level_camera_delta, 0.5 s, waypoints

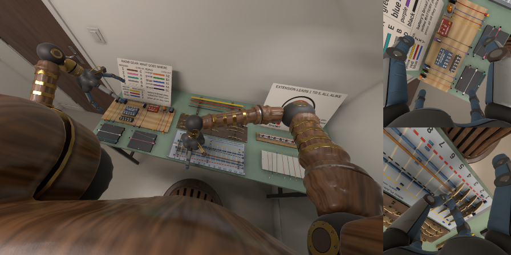R 6 767 298, -2 100 0, -97 -2 24, 0, tips 0 -8 180, 131 0 168, 0 11 180, -132 0 168. L -486 572 561, 32 94 13, 79 -18 -59, 195, tips 0 110 179, 110 0 179, 0 -110 179, -110 0 179. Base. Camera 1635, 0 87 50, 100 0 0

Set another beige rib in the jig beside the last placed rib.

R501512501t500504498i500500500m500492496r500500500 L500500500 B500500500
